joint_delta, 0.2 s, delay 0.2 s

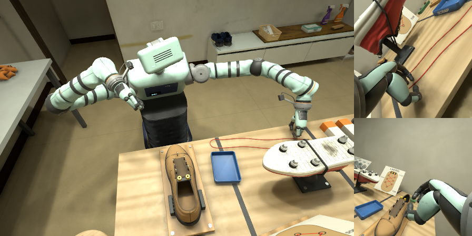R joints 123 80 -40 122 100 -85 109, 558 -93 263, 34 58 -74, 91 0 42, 6, tips 15 26 91, 15 52 91, 5 36 63. L joints 64 99 -22 73 130 -80 3, 637 522 21, 0 -1 -100, -96 28 0, 6, tips 14 -26 91, 15 -53 91, 6 -37 63. Torso joints 23. Base. Camera 1032 -52 705, -67 10 -74, 21 98 -6

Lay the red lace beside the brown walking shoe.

R499501500501500501500499t500500500i500500500m499500500 L585419475435432456507500t500500500i500500500m500499500
